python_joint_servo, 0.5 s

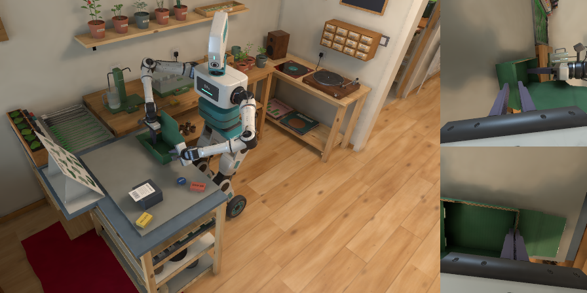R joints 106 26 -127 96 -77 60 63, 472 -140 29, 1 -1 -100, -2 -100 0, 2. L joints 77 50 -97 89 -39 48 8, 480 78 73, -2 -83 -56, -1 -56 83, 26. Torso joints 338. Base. Camera 1265 1284 1307, -54 -55 -63, -74 67 5
right.servo_j([1.859, 0.446, -2.211, 1.668, -1.336, 1.052, 1.101])
right.gripper.move(0.002)
left.servo_j([1.341, 0.871, -1.700, 1.560, -0.686, 0.831, 0.135])
left.gripper.move(0.026)
torso.move(0.338)
base.move(0.000, 0.000, 0.000)

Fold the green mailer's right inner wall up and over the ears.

right.servo_j([1.856, 0.449, -2.209, 1.664, -1.332, 1.049, 1.094])
right.gripper.move(0.000)
left.servo_j([1.307, 0.849, -1.699, 1.531, -0.685, 0.821, 0.108])
left.gripper.move(0.025)
